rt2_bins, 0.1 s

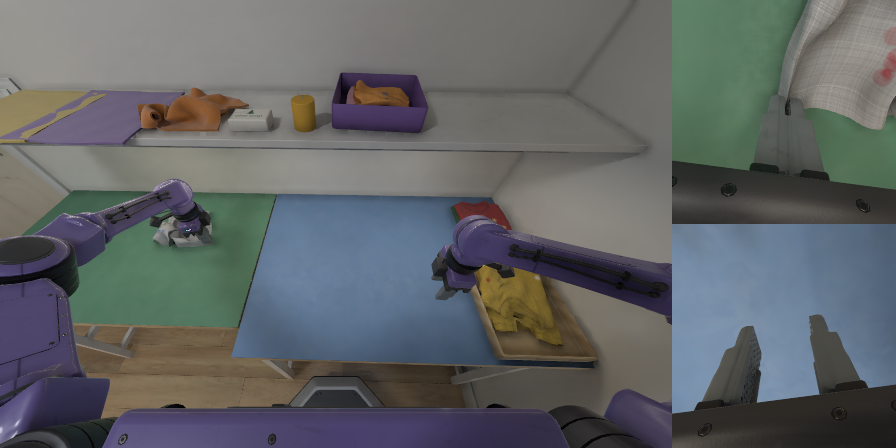R 376 -271 112, 0 0 -100, -100 9 0, 42. L 591 453 29, 0 0 -100, 97 23 0, 2. Base. Head 0 50. Camera 127 0 662, 64 0 -77, 0 -100 0

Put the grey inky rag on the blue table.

0 128 128 128 128 128 128 141 126 113 128 127 129 126 255 128 128 128 128 128
